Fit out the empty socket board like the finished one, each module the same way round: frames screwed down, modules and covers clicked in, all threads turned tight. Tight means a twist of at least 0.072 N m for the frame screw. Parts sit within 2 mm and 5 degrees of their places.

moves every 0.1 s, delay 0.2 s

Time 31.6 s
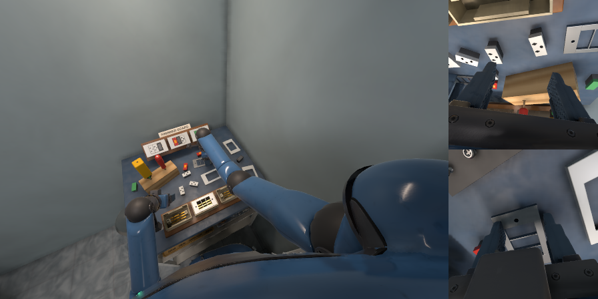C551 R473691382500600501517501402055e514627313 L430669316495587550401500489072e446653216

hold
R500498500
R500490499499500500500
R500481498
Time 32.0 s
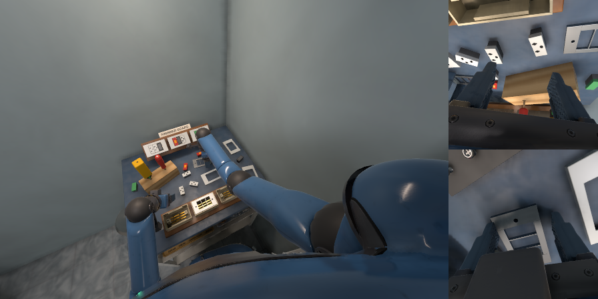C551 R473691382500600501517501402075e514627313 L430669316495587550401500489072e446653216

R500479499
R500482499
R500488500
R500495500
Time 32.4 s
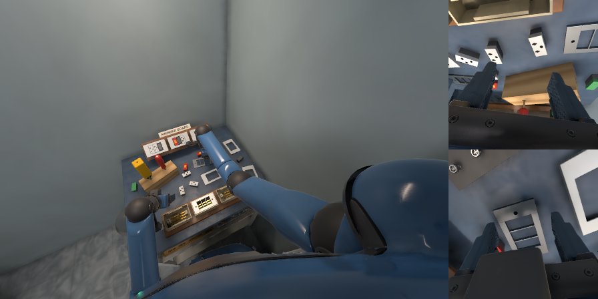C551 R473684381500600500517500402075e514627312 L430669316495587550401500489072e446653216

hold
hold
R498507501501502500500
R497514502503504500500
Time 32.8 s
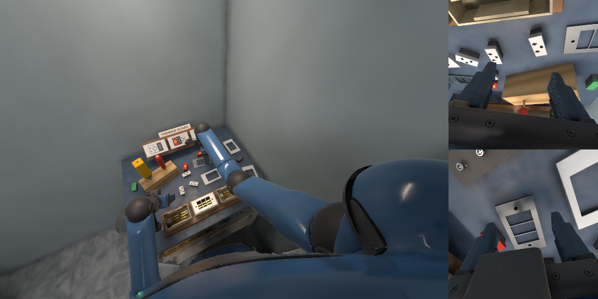C551 R473682381500600500517500402075e514627313 L430669316495587550401500489072e446653216

R498516501503504500500
R499516501
R499515501
R500512500
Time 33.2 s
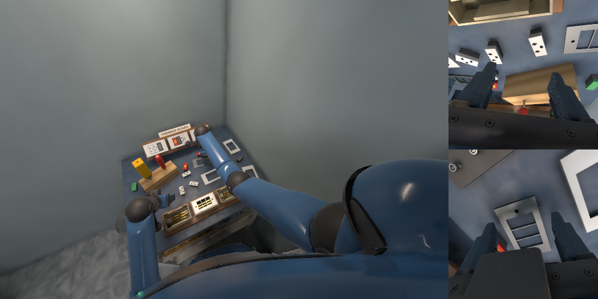C551 R472688382500600503513503401075e514627312 L430669316495587550401500489072e446653216

R501507498498500500500
R501502497497500500500
R501502497497500500480
hold
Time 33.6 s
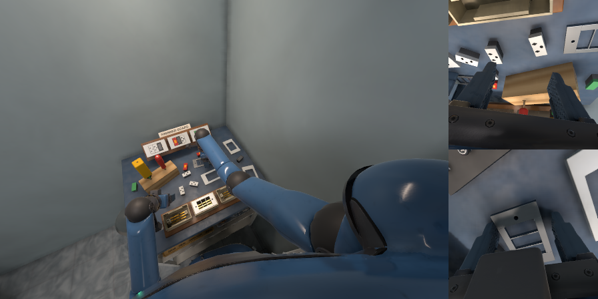C551 R472691382500600502512502401075e513626313 L430669316495587550401500489072e446653216

hold
hold
hold
hold
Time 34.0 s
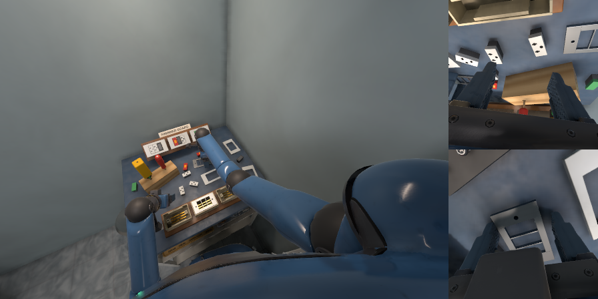C551 R472691382500600501512501401071e513626313 L430669316495587550401500489072e446653216

hold
hold
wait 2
R500497499
R501491500499500500518
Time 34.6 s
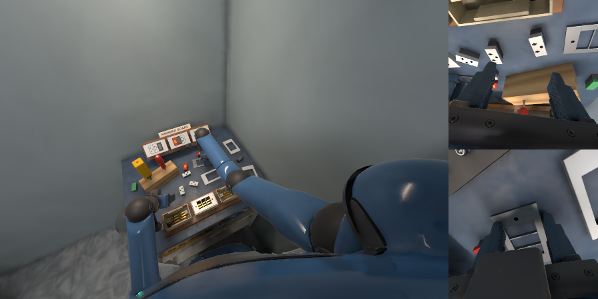C551 R472691382500600501513501401055e513626313 L430669316495587550401500489072e446653216

R502484503499499500500
R504482504500498500500
R504482504500498500500
R504485504500498500500
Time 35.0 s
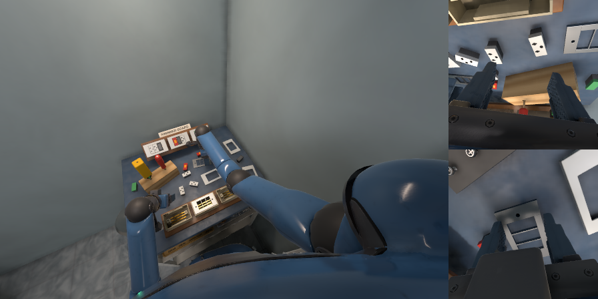C551 R473686382500600500514500401069e514626313 L430669316495587550401500489072e446653216

R502491503
R501497501
hold
hold
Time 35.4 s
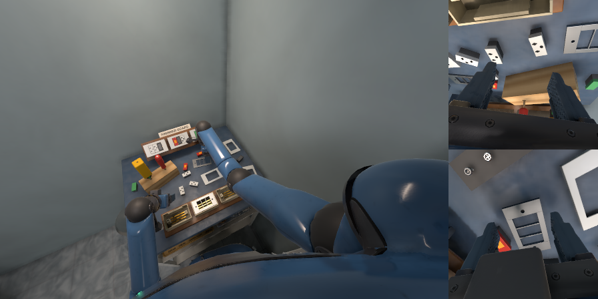C551 R474681383500600500516500401073e514626314 L430669316495587550401500489072e446653216

R500507500
R500514500
R500517500
R500516500
R500515500
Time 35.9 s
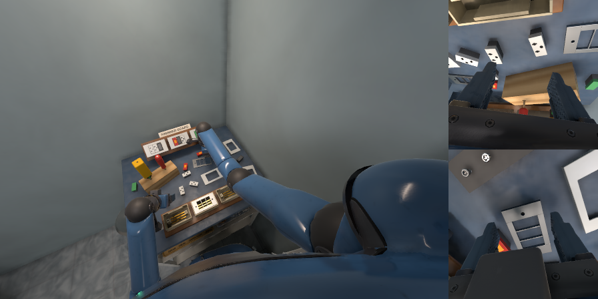C551 R474686384500600500516500401073e514625314 L430669316495587550401500489072e446653216

R500513499
R500507499
hold
hold
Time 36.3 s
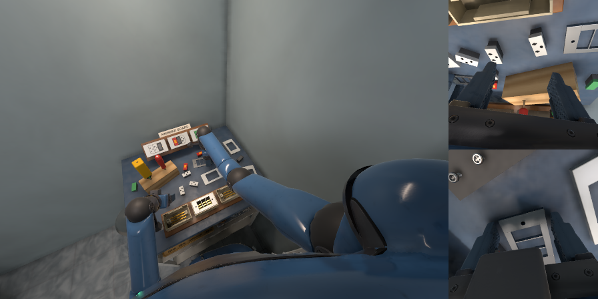C551 R474692383500600500516500401073e514625314 L430669316495587550401500489072e446653216

R500500500500499500482
hold
R500500500500500500500
hold
hold
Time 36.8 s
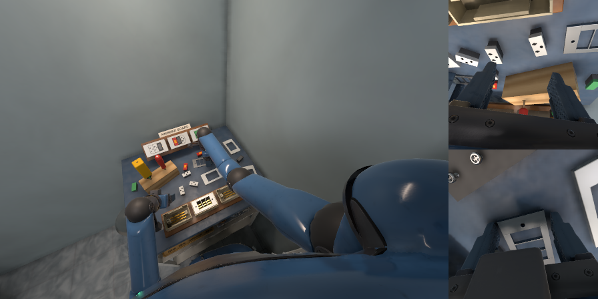C551 R474692383500600500517500401063e514625315 L430669316495587550401500489072e446653216

hold
hold
R500499500500500500490
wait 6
R500489500
R500478500
R500475500
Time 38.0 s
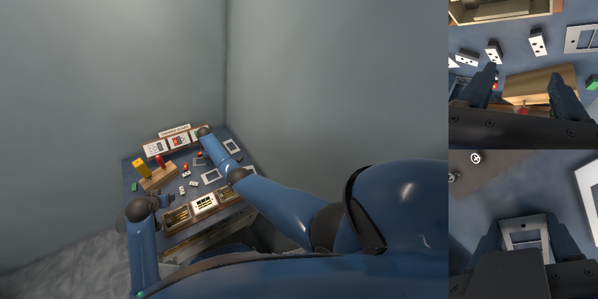C551 R474690383500600500516500401063e514625314 L430669316495587550401500489072e446653216

R500478499
R500487500
R500496500
hold
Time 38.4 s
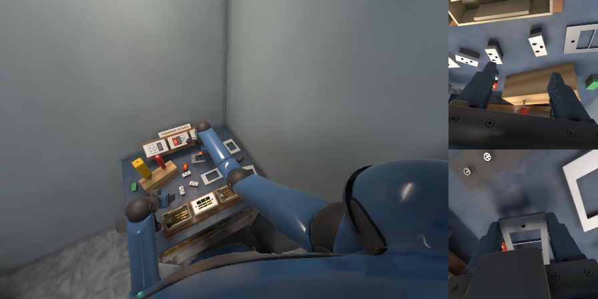C551 R474682383500600500516500401063e514626314 L430669316495587550401500489072e446653216

hold
R500497500 L500498500
R500491500e500491500 L500491500e500492500
R500483500e500482500 L500483500e500482499
R500477500e500477500 L500477499e500478500
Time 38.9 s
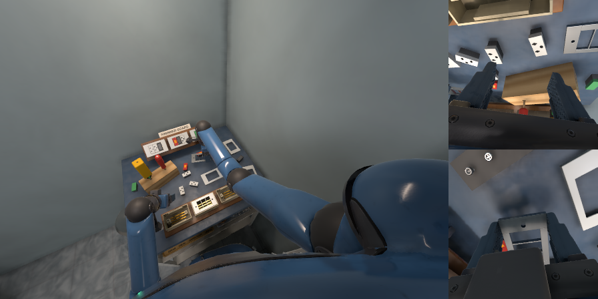C551 R474681383500600500516500401063e514624314 L430669316495587550401500489072e446652216

R500474499e500479500 L501474499e500479502
R500474499e500479500 L500475500e499480502
R500478500e500479500 L500479500e500479500
R500482500e500479500 L500482500e500479499
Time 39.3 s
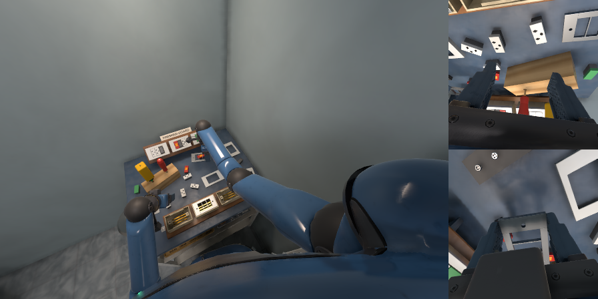C551 R474680384500600500516500401063e514624314 L430667316495586550401500489072e445652217

R500485500e500479500 L500485500e500479497
Re500488500 Le500487497
hold
hold
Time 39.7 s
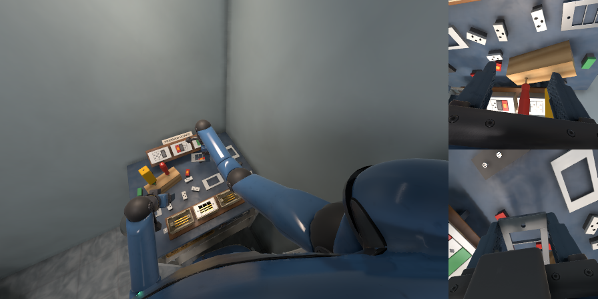C551 R474681383500600500516500401063e514625314 L430669316495587550401500489072e446653216

hold
hold
R507501491500499500500
R515504480500497500500
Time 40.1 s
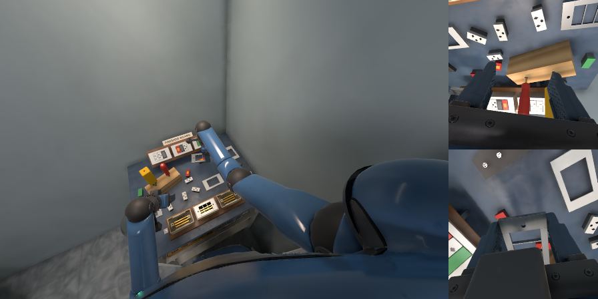C551 R474682383500600500516500401063e514625314 L430669316495587550401500489072e446653216

R523508470500495500500
R528509465500494500500
R531510461499494500500
R531510461499494500500
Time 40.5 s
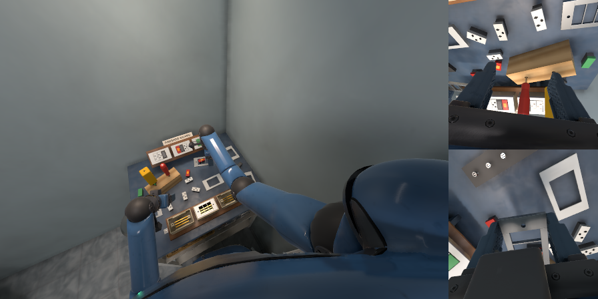C551 R481684374500600500522501402063e522638302 L430669316495587550401500489072e446653216

R531511460499493500500
R531511460500493500500
R532511460500494499500
R532511461499494499500
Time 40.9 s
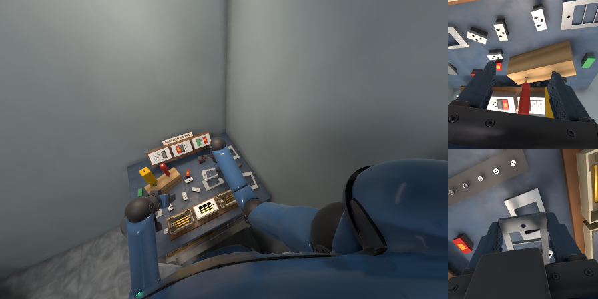C551 R495689356499600500532500405063e533648285 L430669316495587550401500489072e446653216

R530511462499494500500
R527510465500494500500
R521507473500496500500
R514504482499497500500
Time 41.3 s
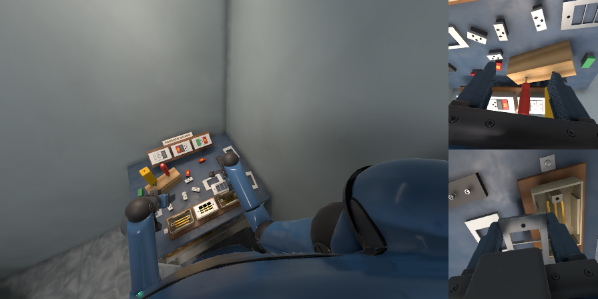C551 R509693339500600500540500408063e543653267 L430669316495587550401500489072e446653216

R507503491
R503502496
R501500499
hold
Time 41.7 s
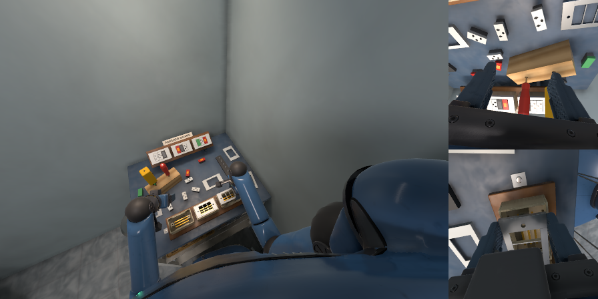C551 R514695332500600499544500410063e545654261 L430669316495587550401500489072e446653216

hold
R500502500500499500500
R501505500
R501506499
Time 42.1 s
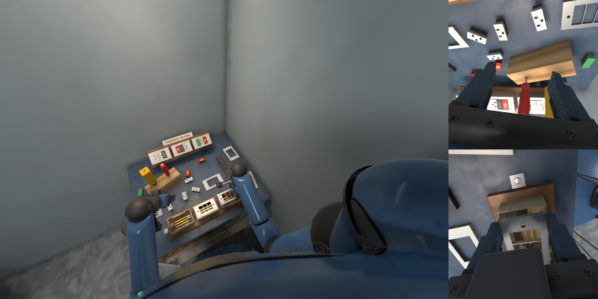C551 R514696332500600499544500410063e545654261 L430669316495587550401500489072e446653216

R500505500
R500504500
R500503500
R500503499
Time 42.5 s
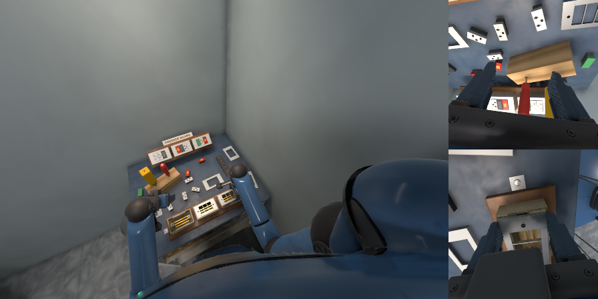C551 R514698332500600499545500410063e546654260 L430669316495587550401500489072e446653216

R500502500
R500501500
hold
hold
R500501500500499500510
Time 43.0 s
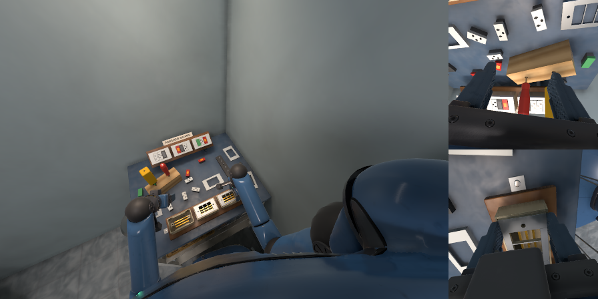C551 R514699332500600500545500410063e546654260 L430669316495587550401500489072e446653216

R500501500500499500509
hold
hold
hold
hold
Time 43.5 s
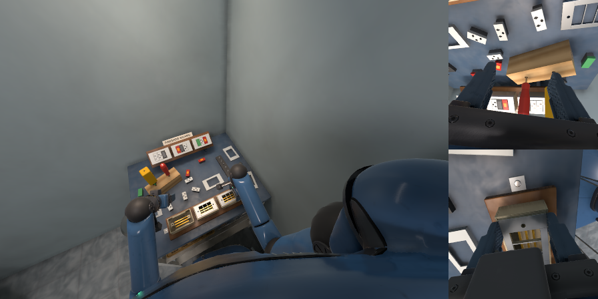C551 R514699332500600500545500411070e546654260 L430669316495587550401500489072e446653216

R499496501 L498502499499503500506
R499489503 L494507498496509500500
R497488513 L488514497493515500500
R493494527 L483519496491521501500
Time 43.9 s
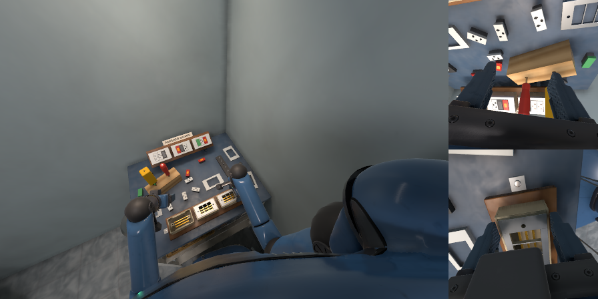C551 R514698332500600500545500411072e545654261 L429670316497587549400500493072e446653217

R489498539500499500460 L480522495489525502500
R487499548500499500460 L478524494488527503500
R486500552500499500460 L477524494488527504500
R486499552 L477524494489527505500
